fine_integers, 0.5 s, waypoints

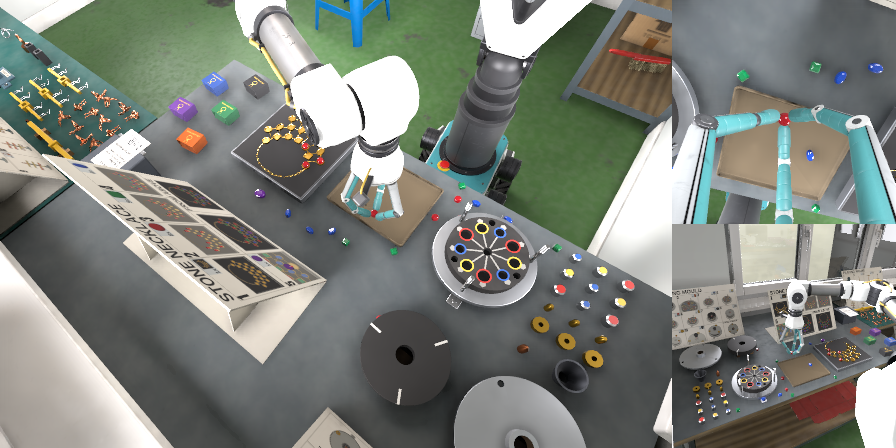R 585 -83 62, 0 1 -100, -34 -94 -1, 11, tips 0 -12 199, 11 7 199, -10 6 199. Base. Camera 898 60 668, -37 -29 -88, -51 86 -7
58513,-8258,6187,-30890,5413,-13,1148,0,-1227,19917,1106,651,19907,-971,580,19923,0,0,0

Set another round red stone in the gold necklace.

51222,-27900,7017,-30936,5427,83,0,0,-906,19819,696,415,19749,-671,380,19823,-10,-5,2
